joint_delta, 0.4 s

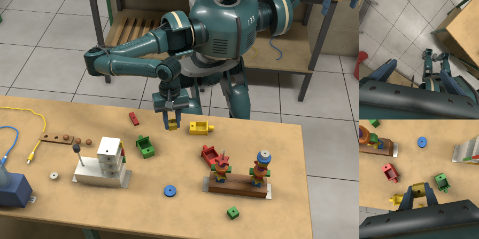R joints 108 78 -86 118 -86 99 48, 395 -359 158, 20 -3 -98, -15 -99 0, 27. L joints 13 139 22 102 -32 107 -154, 273 315 376, 0 0 -100, 0 -100 0, 110. Torso joints 327. Base. Camera 1172 -633 1114, -62 24 -75, 36 93 0

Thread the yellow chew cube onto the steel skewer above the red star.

R531290471330491513636495
